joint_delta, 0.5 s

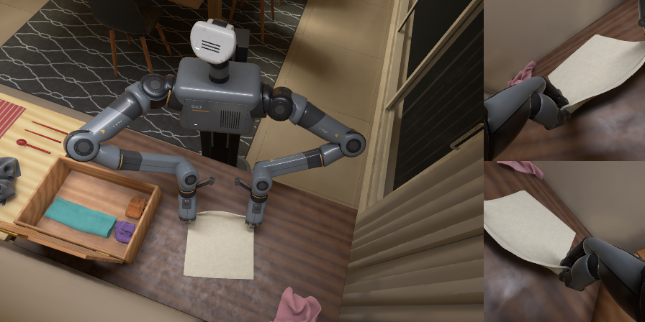R joints 78 58 -115 138 23 -72 118, 400 -71 870, -10 -1 -100, 100 1 -10, 0, tips 16 43 121, 24 54 124, 6 55 124, -13 49 121. L joints 29 77 -73 143 14 -68 88, 395 162 869, -10 0 -99, -99 3 10, 0, tips 17 -42 122, 24 -57 125, 6 -56 125, -13 -49 121. Torso joints 683. Base. Camera 752 59 2074, -45 4 -89, -6 100 8

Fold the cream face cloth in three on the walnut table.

R524517525513624535450500t505525487i499483492m500491496r500500500 L457473604511641437417500t504474487i498520491m500510495r500500500 B500500500
